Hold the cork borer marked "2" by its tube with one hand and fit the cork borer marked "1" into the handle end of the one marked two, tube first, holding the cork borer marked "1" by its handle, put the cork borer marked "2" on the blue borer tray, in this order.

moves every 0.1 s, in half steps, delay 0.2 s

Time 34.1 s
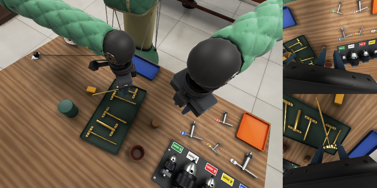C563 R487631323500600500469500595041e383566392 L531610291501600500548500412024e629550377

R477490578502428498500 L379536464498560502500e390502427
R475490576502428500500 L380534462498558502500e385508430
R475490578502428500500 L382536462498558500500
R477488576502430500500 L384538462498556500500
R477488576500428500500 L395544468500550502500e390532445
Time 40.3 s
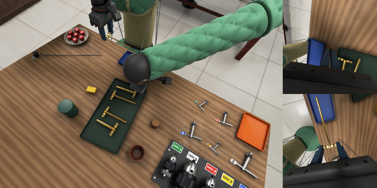C563 R467625384499600501447500415041e345571412 L513638336520590538454543422005e614556364

L510518550513502493500
L501514528508502497500
L496510514504502498500
L495502506
L495500506
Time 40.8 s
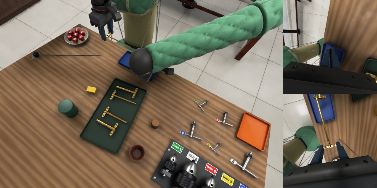C563 R467625384499600501447500415041e345571412 L519643352528583548455555430005e618560366

hold
hold
hold
R500506502
R502518502
R502536500
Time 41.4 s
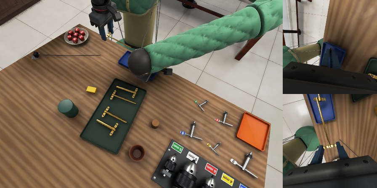C563 R467625384499600501447500415041e345571412 L519644353528583548454555430005e618560365

R504550498498500502500
R504556498
R506554501498502500500
R502540502
R502524502
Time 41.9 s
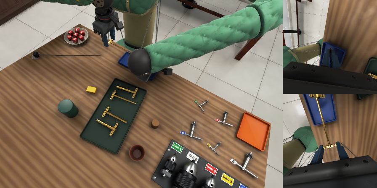C563 R468636384498600500447499415041e347577410 L519644353528583548454555430005e618560365

R500510502498500500500
R500504502
hold
R500498502
Re502500498
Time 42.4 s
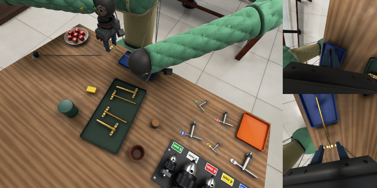C563 R468643384498600499447498416041e347581410 L519644353528583548454555430005e618560365

hold
hold
hold
hold
R500496502
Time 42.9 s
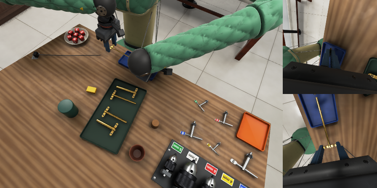C563 R468643384498600499447498416041e347580410 L519644353528583548454555430005e618559365

R502496502
R504496500
R506496499
R508498497
R509498495
R506498497
hold
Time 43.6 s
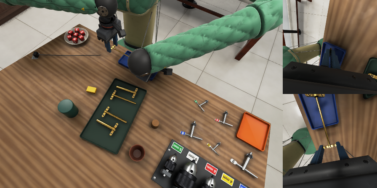C563 R470643383498600499447498416041e348580409 L519644353528583548454555430005e618559365

hold
hold
R506496499
R517498492
R530498483
R539500476
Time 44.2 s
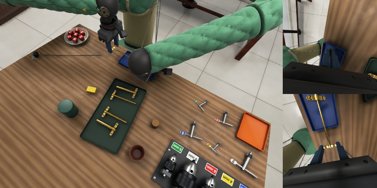C563 R472642382498600499447498415041e350580408 L519644353528583548454555430005e618559365

R545498473
R550498472
R550498472e552504470
R552498470e554504470
R547498473e551502474
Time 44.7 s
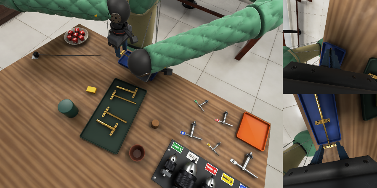C563 R483643375498600500446499416041e360581401 L519644353528583548454555430005e617559365

R543498475e545510477
R532498482e536512482
R521498488e528508487
R511498495
R504498498
